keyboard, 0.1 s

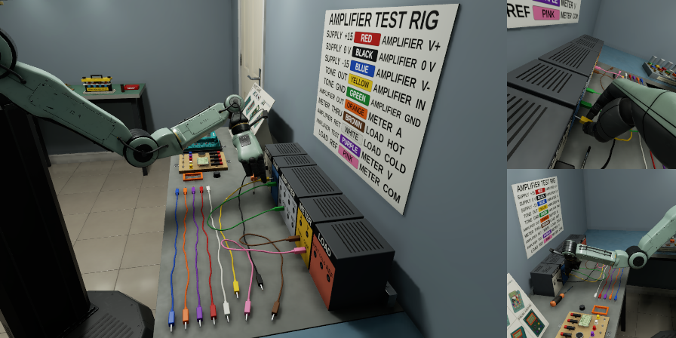R 37 489 942, 31 95 4, 11 1 -99, 0, tips 20 43 148, 21 69 150, 9 54 76, -14 52 67. Base. Camera 576, 0 44 90, 100 -1 0

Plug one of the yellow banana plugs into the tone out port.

> d1 w1
